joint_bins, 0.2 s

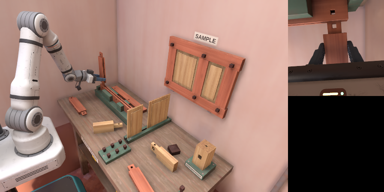R joints -44 23 133 51 -53 160, 543 271 932, 94 4 -34, -4 100 0, 50. Torso joints 403. Base. Camera 88 -809 1503, 52 68 -52, 81 -58 5

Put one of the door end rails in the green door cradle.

128 130 128 126 127 130 92 128 128 128 128
